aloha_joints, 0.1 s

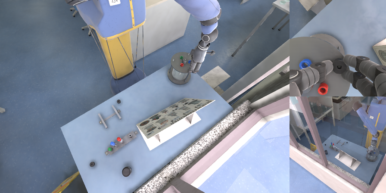R joints 123 -8 -129 99 -43 26 -122, 673 206 195, -1 0 -100, 74 -67 -1, 16, tips 0 -20 176, 15 20 178, -15 18 178. Torso joints 789. Base. Camera 962 -373 922, -35 24 -90, 55 83 0
[2.142, -0.134, -2.249, 1.728, -0.744, 0.457, -2.124, 0.10, 0.000, -0.020, 0.176, 0.015, 0.020, 0.178, -0.015, 0.018, 0.178, 0.789, 0.000, 0.000, 0.000]

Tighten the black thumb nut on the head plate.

[2.090, -0.099, -2.178, 1.718, -0.848, 0.422, -1.709, 0.01, 0.000, -0.001, 0.169, 0.015, 0.005, 0.173, -0.015, 0.003, 0.172, 0.789, 0.000, 0.000, 0.000]
